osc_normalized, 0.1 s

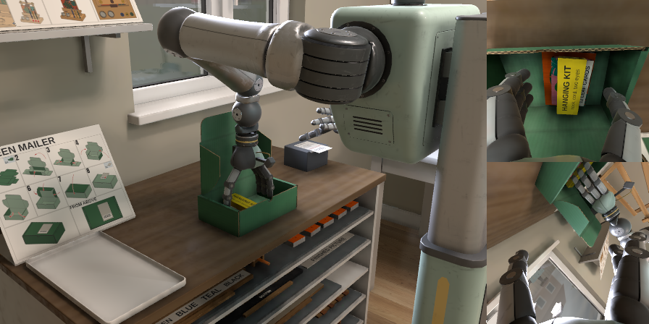R 448 -296 973, 53 83 -18, -63 53 57, 126, tips 0 -75 145, 23 96 135, 0 74 147, -23 102 129. L 455 -3 850, 0 1 -100, 16 99 1, 116, tips 0 68 145, 23 -66 147, 0 -66 147, -23 -67 147. Base. Camera -335 924 1382, 62 -71 -34, -76 -65 -1

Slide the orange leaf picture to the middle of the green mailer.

[0.000, 0.000, 0.000, 0.000, 0.000, 0.000, -1.00, 0.000, 0.000, 0.000, 0.000, 0.000, 0.000, 0.000, 0.000, 0.000, 0.000, 0.000, 0.000, 0.000, 0.000, -0.058, 0.000, 0.000, 0.000, -0.85, 0.000, 0.000, 0.000, 0.000, 0.000, 0.000, 0.000, 0.000, 0.000, 0.000, 0.000, 0.000, 0.000, 0.000, 0.000]
